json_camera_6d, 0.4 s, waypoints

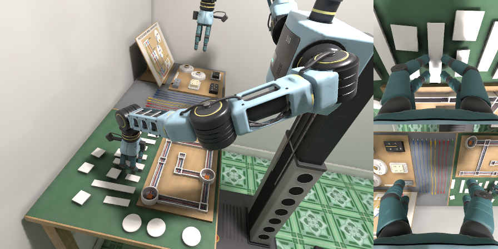R 68 -364 957, -10 78 61, -15 60 -79, 112, tips 19 -66 131, 19 66 131, -19 66 131, -19 -66 131. L -202 147 807, -11 78 61, 20 -59 78, 18, tips 19 17 130, 19 -18 131, -19 -18 131, -19 17 130. Base. Camera 658, 10 -78 -62
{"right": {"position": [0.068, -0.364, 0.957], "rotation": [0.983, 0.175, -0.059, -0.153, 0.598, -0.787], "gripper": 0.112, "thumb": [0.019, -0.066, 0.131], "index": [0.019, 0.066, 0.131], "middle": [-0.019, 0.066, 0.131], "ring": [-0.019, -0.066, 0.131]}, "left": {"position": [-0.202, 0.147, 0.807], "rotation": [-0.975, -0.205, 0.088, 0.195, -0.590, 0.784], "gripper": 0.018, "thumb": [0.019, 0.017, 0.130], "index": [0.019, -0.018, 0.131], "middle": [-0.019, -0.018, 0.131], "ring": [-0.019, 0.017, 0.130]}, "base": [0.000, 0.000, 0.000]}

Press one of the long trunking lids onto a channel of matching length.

{"right": {"position": [0.069, -0.364, 0.957], "rotation": [0.983, 0.177, -0.058, -0.154, 0.598, -0.787], "gripper": 0.112, "thumb": [0.019, -0.066, 0.131], "index": [0.019, 0.066, 0.131], "middle": [-0.019, 0.066, 0.131], "ring": [-0.019, -0.066, 0.131]}, "left": {"position": [-0.169, 0.109, 0.780], "rotation": [-0.903, -0.335, 0.268, 0.415, -0.526, 0.742], "gripper": 0.004, "thumb": [0.019, -0.003, 0.121], "index": [0.019, 0.014, 0.114], "middle": [-0.019, 0.012, 0.115], "ring": [-0.019, -0.013, 0.115]}, "base": [0.000, 0.000, 0.000]}
